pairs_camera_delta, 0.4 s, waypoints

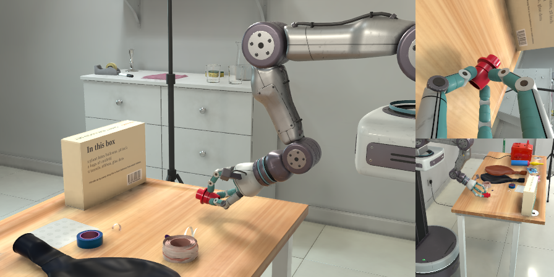R 16 124 1119, -75 40 53, 12 -70 70, 21, tips 0 -19 123, 11 6 121, -17 10 123. Camera 439, 1 -97 -24

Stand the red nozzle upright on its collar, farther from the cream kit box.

position x=+8 y=-16 z=-6 rotation rx=+26.0 ry=-15.0 rz=-23.6 grip=-15 thumb thumb_x=+0 thumb_y=+4 thumb_z=-2 index index_x=-1 index_y=-1 index_z=-1 middle middle_x=+6 middle_y=-4 middle_z=-3
